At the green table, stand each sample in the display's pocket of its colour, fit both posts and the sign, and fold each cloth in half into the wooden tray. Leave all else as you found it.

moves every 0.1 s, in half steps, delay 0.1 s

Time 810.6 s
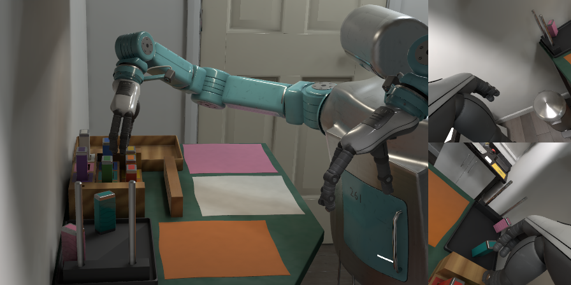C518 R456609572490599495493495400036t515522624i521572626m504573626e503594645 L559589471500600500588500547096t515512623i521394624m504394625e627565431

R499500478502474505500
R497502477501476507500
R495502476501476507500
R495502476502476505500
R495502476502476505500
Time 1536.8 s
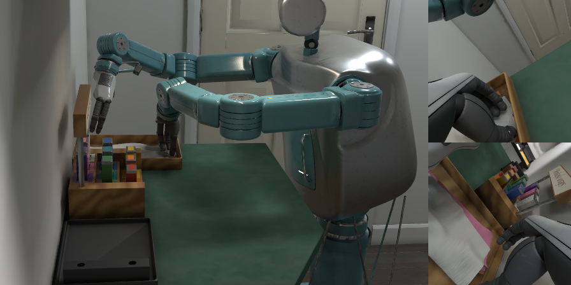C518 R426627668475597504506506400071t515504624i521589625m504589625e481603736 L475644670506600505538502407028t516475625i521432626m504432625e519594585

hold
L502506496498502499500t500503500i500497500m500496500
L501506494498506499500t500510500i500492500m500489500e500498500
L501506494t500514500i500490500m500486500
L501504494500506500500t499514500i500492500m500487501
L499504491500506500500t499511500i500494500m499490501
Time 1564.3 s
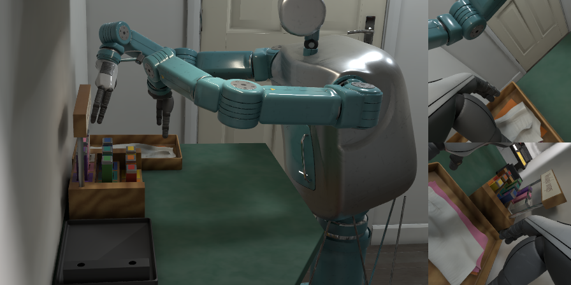C518 R428619670476597504504505400096t515488623i521604625m504606625e480599737 L472626663500600500513500401096t515511623i521395624m504394626e519587586

R519472517499506497500 L512466488500494500500
R522472520499508497500 L513464484500492500500
R525474524498510495500 L516466483500490500500
R528474527498510495500 L518468479500488500500
R532476531498512495500 L520470478500488500500
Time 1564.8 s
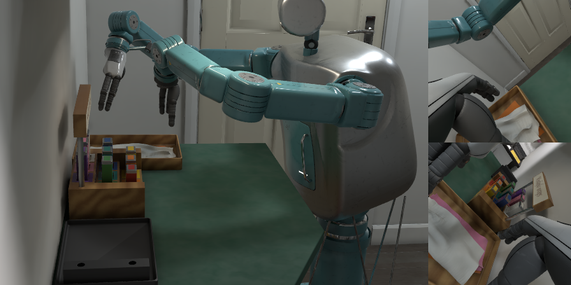C518 R434611675479598505497504400096t515488623i521604625m504606625e481598742 L475616659500600501520501402096t515512623i522394624m504394626e522582581

R537478536498514495500 L524472475500488500500
R540480539497514492500 L526472474501486498500
R541480542497514492500 L528476471499484497500e528474464
R543482542497516492500 L529478469498482499500
R547484547497516492500 L529480467500482500500
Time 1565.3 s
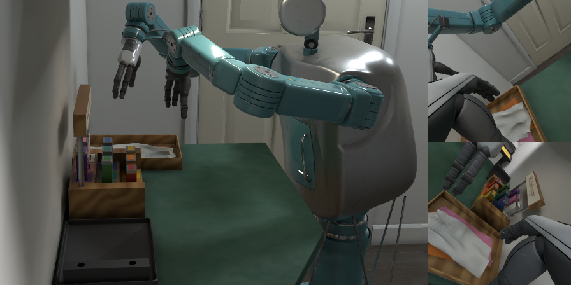C518 R444605685485599504484502401096t515488623i521604625m504606625e484598754 L482609652500600500533500406096t515512623i522394624m504394626e528576572

R547488547498516490500 L529484467500482500500
R547488547498518490500e528494556 L529486467500482500500
R547490547497518492500 L531488468499482497500
R547492547497516492500 L529490467499484497500
R545494543495516491500 L529490469500484500500
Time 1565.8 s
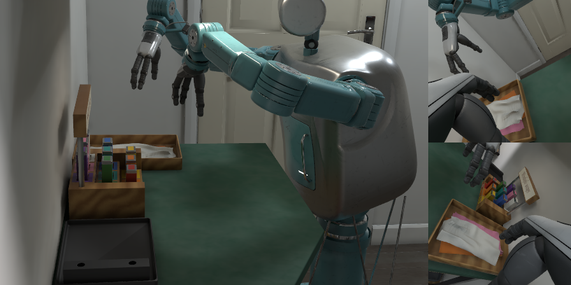C518 R457602697492600503469500405096t515488623i521604625m504606625e491597768 L490605643500600500549500413096t515512623i522394624m504394626e537572562

R540496539497514492500 L526492470500484500500e536486472
R537496536499512493500 L524494474500486500500
R532496531499510493500 L520498478498488499500
R526498526498510495500 L516498483498490499500
R516498518 L511498490501494498500
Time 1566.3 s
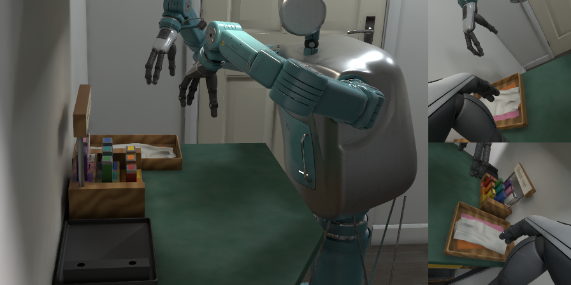C518 R468601707498600501458500409096t515488623i521604625m504606625e500597779 L497604636500600500560500420096t515512623i522394624m504394626e545569555

R510500511499504497500 L508498492501496498500
R505500504
R502500501
L500500500
hold
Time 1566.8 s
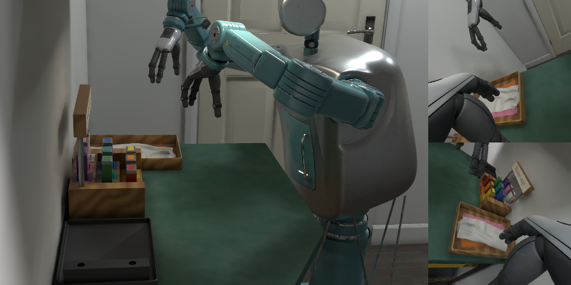C518 R470601709500600500455500411096t515488623i521604625m504606625e503596782 L498604635501600500562500421096t515512623i522394624m504394626e547569554

hold
hold
hold
hold
hold
